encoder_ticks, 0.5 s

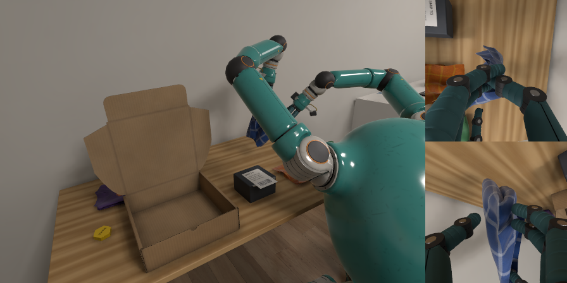R joints 134 60 -71 118 86 -58 -50, 488 65 1004, 38 58 -72, -84 54 -1, 40, tips 0 -29 146, 12 28 146, -12 28 147. L joints 166 55 -104 82 -64 108 63, 518 159 1096, 12 31 -94, 97 15 17, 0, tips 0 -5 141, 12 3 144, -12 -8 147. Torso joints 324. Base. Camera -398 628 1362, 89 -25 -39, -30 -95 -9
3569,2729,1242,3396,3031,1383,1475,40,0,-29,146,12,28,146,-12,28,147,3936,2675,869,2987,1322,3278,2768,0,0,-5,141,12,3,144,-12,-8,147,324,0,0,2048

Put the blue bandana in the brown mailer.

3569,2731,1244,3394,3043,1381,1463,22,0,-19,146,12,20,146,-12,18,147,3936,2675,869,2986,1322,3278,2768,0,0,-24,128,12,20,134,-12,13,135,324,0,0,2048
